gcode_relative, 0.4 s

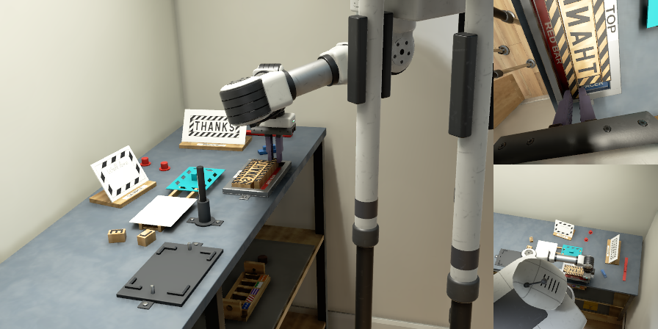R 530 120 32, -1 0 -100, 78 63 -1, 13. Base. Camera -885 1020 681, 81 -46 -37, -52 -85 -6

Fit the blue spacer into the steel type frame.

G91 G1 X-0.1 Y-0.2 Z-0.5 A0.0 B0.0 C0.2 S27.8
